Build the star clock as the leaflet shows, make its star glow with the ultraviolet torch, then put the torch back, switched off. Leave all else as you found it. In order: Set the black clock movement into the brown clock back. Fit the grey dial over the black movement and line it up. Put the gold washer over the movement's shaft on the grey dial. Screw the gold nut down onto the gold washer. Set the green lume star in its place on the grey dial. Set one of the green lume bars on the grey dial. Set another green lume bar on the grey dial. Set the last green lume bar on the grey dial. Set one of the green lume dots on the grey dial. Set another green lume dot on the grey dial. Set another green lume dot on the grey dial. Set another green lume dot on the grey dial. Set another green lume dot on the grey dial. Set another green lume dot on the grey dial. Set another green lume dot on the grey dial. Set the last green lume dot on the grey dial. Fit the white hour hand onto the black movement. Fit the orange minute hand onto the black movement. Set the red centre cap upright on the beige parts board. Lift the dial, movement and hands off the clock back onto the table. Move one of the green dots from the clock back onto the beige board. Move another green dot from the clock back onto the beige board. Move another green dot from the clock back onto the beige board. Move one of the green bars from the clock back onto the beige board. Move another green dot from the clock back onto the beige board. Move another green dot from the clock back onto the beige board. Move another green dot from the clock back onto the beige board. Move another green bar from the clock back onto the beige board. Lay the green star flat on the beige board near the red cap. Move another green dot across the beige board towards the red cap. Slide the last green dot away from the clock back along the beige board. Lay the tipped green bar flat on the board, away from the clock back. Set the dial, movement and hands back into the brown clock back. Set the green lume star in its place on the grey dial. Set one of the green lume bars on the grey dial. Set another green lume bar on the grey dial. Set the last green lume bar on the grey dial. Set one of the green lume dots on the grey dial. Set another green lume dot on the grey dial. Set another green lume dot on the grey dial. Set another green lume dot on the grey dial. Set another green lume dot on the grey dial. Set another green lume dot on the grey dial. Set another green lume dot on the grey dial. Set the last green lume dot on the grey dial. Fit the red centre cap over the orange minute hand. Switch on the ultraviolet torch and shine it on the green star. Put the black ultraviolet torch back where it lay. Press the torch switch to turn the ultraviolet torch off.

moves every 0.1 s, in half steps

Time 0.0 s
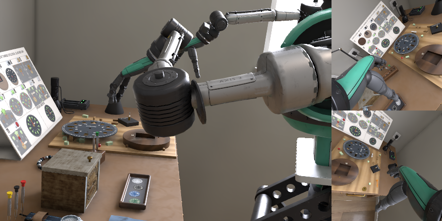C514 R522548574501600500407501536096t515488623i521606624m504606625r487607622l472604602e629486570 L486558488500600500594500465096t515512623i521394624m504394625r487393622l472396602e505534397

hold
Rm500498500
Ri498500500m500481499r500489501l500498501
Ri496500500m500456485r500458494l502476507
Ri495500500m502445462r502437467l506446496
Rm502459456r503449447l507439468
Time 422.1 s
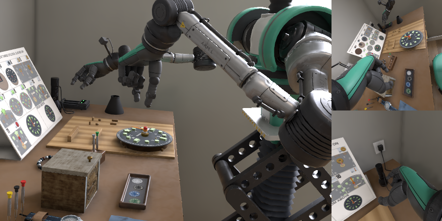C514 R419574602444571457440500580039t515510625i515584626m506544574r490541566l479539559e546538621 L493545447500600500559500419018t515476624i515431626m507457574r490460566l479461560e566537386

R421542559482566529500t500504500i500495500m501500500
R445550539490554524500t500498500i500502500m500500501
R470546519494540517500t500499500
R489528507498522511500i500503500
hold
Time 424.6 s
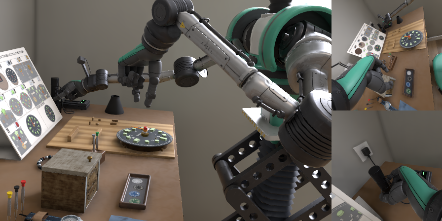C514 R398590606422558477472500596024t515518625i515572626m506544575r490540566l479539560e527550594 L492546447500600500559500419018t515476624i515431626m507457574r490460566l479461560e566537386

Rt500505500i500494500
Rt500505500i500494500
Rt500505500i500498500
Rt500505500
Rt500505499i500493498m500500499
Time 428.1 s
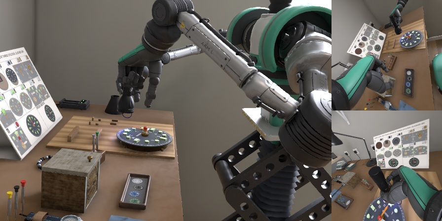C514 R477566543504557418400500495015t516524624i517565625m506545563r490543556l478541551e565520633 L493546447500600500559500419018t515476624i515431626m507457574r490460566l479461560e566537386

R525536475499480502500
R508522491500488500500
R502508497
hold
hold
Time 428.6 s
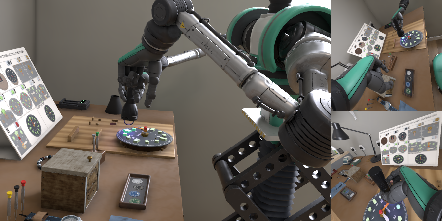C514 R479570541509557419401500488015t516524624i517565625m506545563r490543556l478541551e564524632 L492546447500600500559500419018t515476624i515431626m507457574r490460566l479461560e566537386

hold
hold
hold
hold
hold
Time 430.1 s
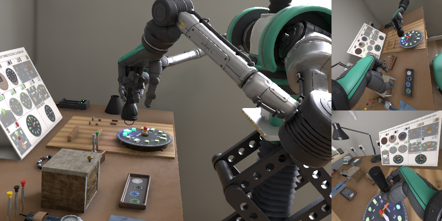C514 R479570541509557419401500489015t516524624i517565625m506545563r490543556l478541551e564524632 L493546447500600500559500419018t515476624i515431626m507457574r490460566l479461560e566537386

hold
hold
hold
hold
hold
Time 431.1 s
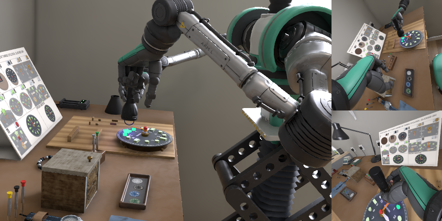C514 R479570541509557419401500489015t516524624i517565625m506545563r490543556l478541551e564524632 L493546447500600500559500419018t515476624i515431626m507457574r490460566l479461560e566537386

hold
hold
hold
hold
hold
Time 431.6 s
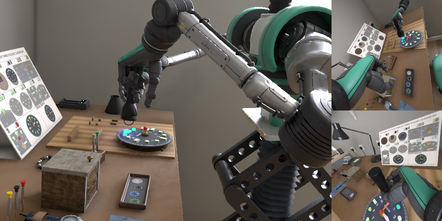C514 R479570541509557419401500489016t515524624i517564625m506545563r490543556l478541551e564524632 L493546447500600500559500419018t515476624i515431626m507457574r490460566l479461560e566537386

hold
hold
hold
hold
hold
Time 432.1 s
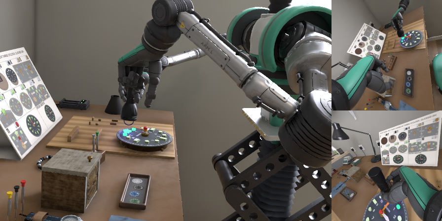C514 R479570541509557419401500489016t515524624i517564625m506545563r490543556l478541551e564524632 L493546447500600500559500419018t515476624i515431626m507457574r490460566l479461560e566537386

hold
hold
Rt503522494
hold
hold
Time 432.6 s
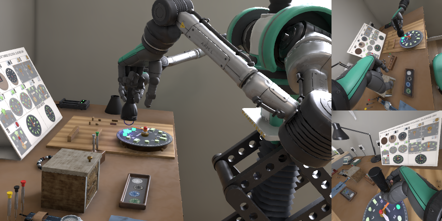C514 R479570541509557419401500489016t515524624i517564625m506545563r490543556l478541551e564524632 L493546447500600500559500419018t515476624i515431626m507457574r490460566l479461560e566537386

hold
hold
hold
hold
hold
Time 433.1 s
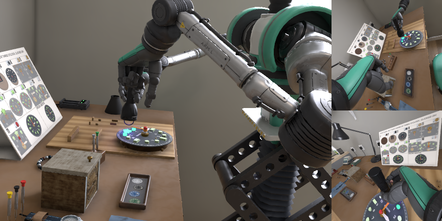C514 R479570541509557419401500489016t515524624i517564625m506545563r490543556l478541551e564524632 L493546447500600500559500419018t515476624i515431626m507457574r490460566l479461560e566537386

hold
hold
hold
hold
hold
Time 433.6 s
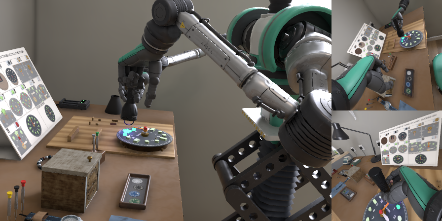C514 R479570541509557419401500489016t515524624i517564625m506545563r490543556l478541551e564524632 L493546447500600500559500419018t515476624i515431626m507457574r490460566l479461560e566537386

hold
Rt504523494
hold
hold
hold
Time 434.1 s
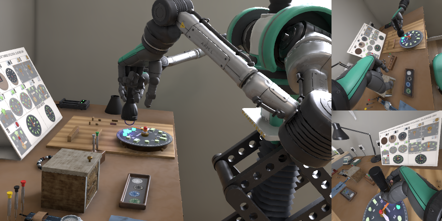C514 R479570541509557419401500489015t516524625i517564625m506545563r490543556l478541551e564524632 L493546447500600500559500419018t515476624i515431626m507457574r490460566l479461560e566537386

hold
hold
hold
hold
hold
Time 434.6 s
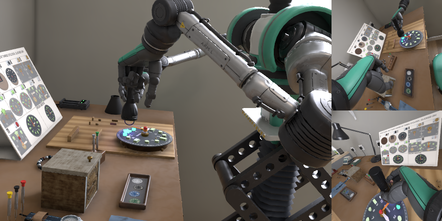C514 R479570541509557419401500489015t516524625i517564625m506545563r490543556l478541551e564524632 L493546447500600500559500419018t515476624i515431626m507457574r490460566l479461560e566537386

hold
R498494503500502500500
R487474513500508500500
R474454526500514500500
R457452546500524500500
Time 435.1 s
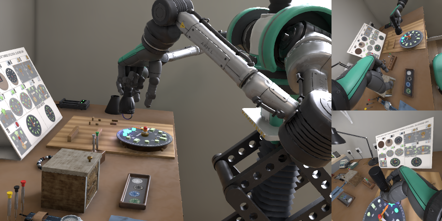C514 R475564544503557418400500496015t516524625i517564625m506545563r490543556l478541551e565521633 L492546447500600500559500419018t515476624i515431626m507457574r490460566l479461560e566537386

R442464560500534500500
R432476568500538500500t501522493
R432486568500538500500
R431494570500540500500
R429498569500540500500
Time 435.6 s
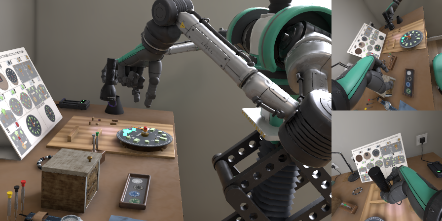C514 R456560562476557422405500530015t515524624i517564625m506545563r490543556l478541551e565519633 L492546447500600500559500419018t515476624i515431626m507457574r490460566l479461560e566537386

R429500569500540500500
R429504569500540500500e479528489
R427508568500540500500e473534486
R427510568500540500500
R428516566500540500500
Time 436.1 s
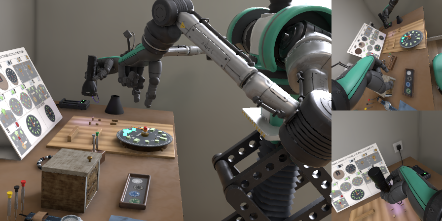C514 R437562580451557435420500560015t515524624i517564625m506545563r490543556l478541551e559527630 L493546447500600500559500419018t515476624i515431626m507457574r490460566l479461560e566537386

R428516566500540500500
R430520565500540500500
R428524564500540500500
R429528562502542501500
R430534560502542501500e440542444
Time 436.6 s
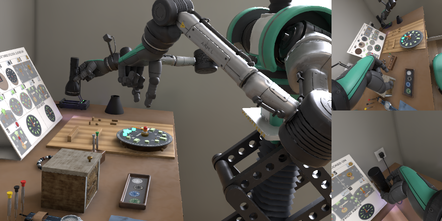C514 R417568598431557456446500584015t515524624i517565625m506545563r490543556l478541551e547540620 L492546447500600500559500419018t515476624i515431626m507457574r490460566l479461560e566537386

R432542557500540500500
R438548551501538498500
R457552532501532498500
R473550514500524500500t504522494
R477550500500514500500
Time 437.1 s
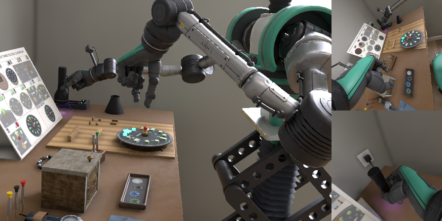C514 R404580608422557475470500596015t515524624i517565625m506545563r490543556l478541551e534548605 L492546447500600500559500419018t515476624i515431626m507457574r490460566l479461560e566537386

R474546493
R474540489
R477534491
R485522493
R493514496
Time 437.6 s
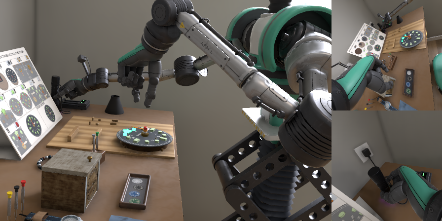C514 R398589606421557476471500596015t515524624i517565625m506545563r490543556l478541551e527549595 L492546447500600500559500419018t515476624i515431626m507457574r490460566l479461560e566537386

R499508497
R501508498
hold
hold
hold
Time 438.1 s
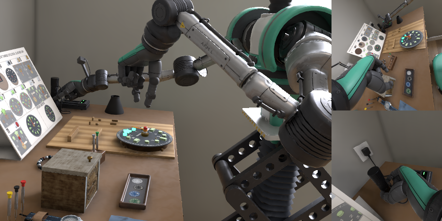C514 R398590606421557477472500596015t516524624i517565625m506545563r490543556l478541551e526549594 L492546447500600500559500419018t515476624i515431626m507457574r490460566l479461560e566537386

hold
Rt502517496i501484495
R500498500t501506499i500494499
Rt500499500i500501500
Rt500499500i501501500
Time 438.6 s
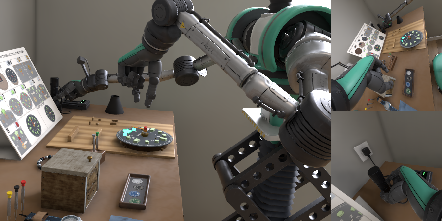C514 R398590606421557477471500596018t515523624i516566626m506545563r490543556l478541551e526549594 L493546447500600500559500419018t515476624i515431626m507457574r490460566l479461560e566537386

Rt500498500i501501500
Rt500498500i500502500
Rt500496500i500506500m500500502r500499501l500499501
Rm500499506r500499502l501498503
Rt500499500i499504500r500499505l500498505
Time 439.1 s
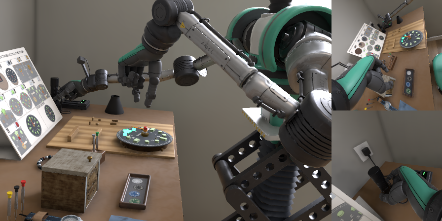C514 R398590606421557477471500596025t515518624i516573626m506544567r490542557l479540553e526549594 L493546447500600500559500419018t515476624i515431626m507457574r490460566l479461560e566537386

Rt500507500i499494500m500499509r500498509l501499508
R502500501t500507500i499494500
Rt500506500i500493499
Rt500499500i500493500l500500501
Rt500502499i500497499
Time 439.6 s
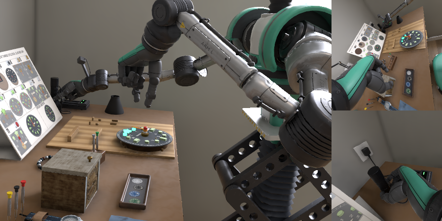C514 R398590606421557477471500596018t515522625i515566626m506543574r490540565l479539560e527549594 L493546447500600500559500419018t515476624i515431626m507457574r490460566l479461560e566537386

R500498500t500506498i500493498m500500499l500500499
Rt500512498i501490497m500500497r500500497l500500497
Rt501513498i502488497l501500497
Rt501512498m500500497r500500497
Rm500500497r500500497l501501497
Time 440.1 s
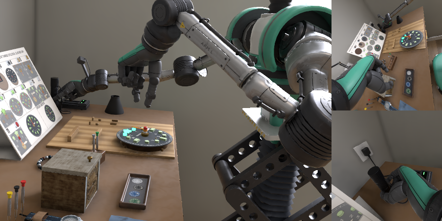C514 R398590606421557477472500596016t515524624i516565626m506543571r491540562l479539557e526549594 L492546447500600500559500419018t515476624i515431626m507457574r490460566l479461560e566537386

Rm500500497
Rt500506499i500494498m500500499r500500499l500500499
Rt500501500i499500500m500500502r500500502l500499502
R500496500t500499500i500501500r500500502
Rt500498500i500501500
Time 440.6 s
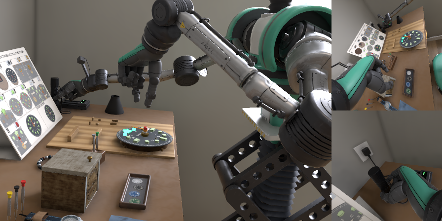C514 R398590606421557477471500596018t515522625i515567626m507543571r491540562l479539557e526549594 L493546447500600500559500419018t515476624i515431626m507457574r490460566l479461560e566537386

R503496502t501498500i501502500
R510492504t500498500i500502500
R524482508t500492500i500510500m500500501r500500501l500500501
R539464513t500487500i500514500m500500502r500500502l500500502e540500553
R553444516t500490500i500513500m500500502e553492570
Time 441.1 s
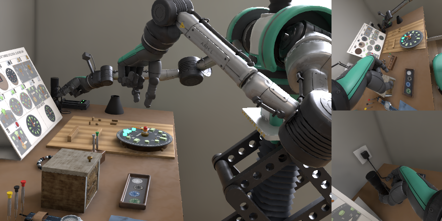C514 R404584608421557477472500596035t515512625i515579626m507543572r491540564l479539558e532550600 L492546447500600500559500419018t515476624i515431626m507457574r490460566l479461560e566537386

R563420520t500496500m500500502r499500502e559480579
R564406518l500500501e559472576
R559400515e552464565
R543424510m500500501e536468544
R520462505
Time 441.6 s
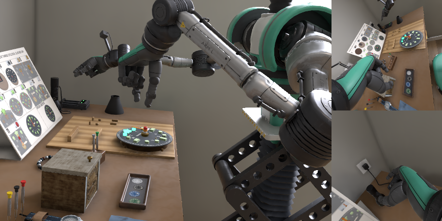C514 R418563612421557477472500596038t515510625i515583626m507543574r490540565l479539559e545543617 L493545447500600500559500419018t515476624i515431626m507457574r490460566l479461560e566537386

hold
R500500500
R500498500
hold
hold
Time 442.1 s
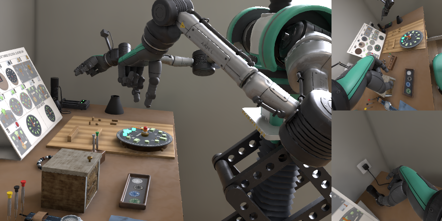C514 R418563612421557477472500596038t515510625i515583626m507543574r490540565l479539559e545542618 L493546447500600500559500419018t515476624i515431626m507457574r490460566l479461560e566537386

hold
hold
hold
R500500500
hold
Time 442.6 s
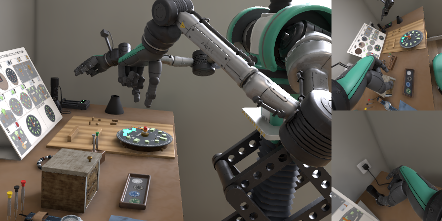C514 R418563612421557477472500596038t515510625i515583626m507543574r490540565l479539559e545542618 L493546447500600500559500419018t515476624i515431626m507457574r490460566l479461560e566537386

hold
hold
hold
hold
hold
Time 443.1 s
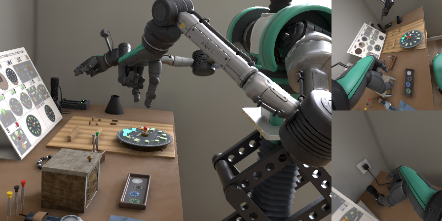C514 R418563612421557477472500596038t515510625i515583626m507543574r490540565l479539559e545542618 L493546447500600500559500419018t515476624i515431626m507457574r490460566l479461560e566537386

done
